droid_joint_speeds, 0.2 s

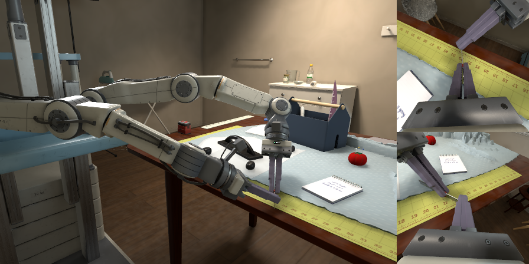R joints -35 81 33 72 19 98, 897 345 30, 49 73 -48, 83 -55 0, 0. L joints 34 73 36 40 76 76, 867 398 24, 33 -54 -78, -84 -54 1, 3. Torso joints 572. Camera 1183 -190 361, -70 67 -27, 69 72 0

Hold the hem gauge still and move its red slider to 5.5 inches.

[0.00, -0.01, 0.01, 0.02, 0.00, -0.02, 1.00, 0.19, 0.04, -0.10, -0.04, 0.16, -0.10, 0.93, 0.000]
